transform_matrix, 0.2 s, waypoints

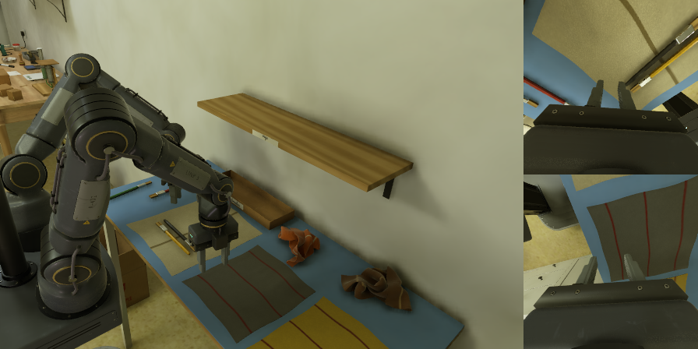R 349 -299 122, 0 1 -100, 99 -17 0, 50. L 464 87 77, 0 -1 -100, -78 -62 1, 27. Base. Camera -74 -911 784, 60 64 -48, 75 -66 6
right matrix: 0.172 0.985 -0.001 0.349 0.985 -0.172 0.007 -0.299 0.006 -0.002 -1.000 0.122; gripper: 0.050
left matrix: 0.620 -0.784 -0.003 0.464 -0.784 -0.620 -0.006 0.087 0.003 0.006 -1.000 0.077; gripper: 0.027
base: 0.000 0.000 0.000

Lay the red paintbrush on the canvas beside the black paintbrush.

right matrix: 0.186 0.983 0.004 0.350 0.983 -0.186 0.004 -0.298 0.005 0.003 -1.000 0.121
left matrix: 0.819 -0.574 -0.003 0.487 -0.574 -0.819 -0.001 0.137 -0.002 0.002 -1.000 0.077
base: 0.001 0.000 0.000
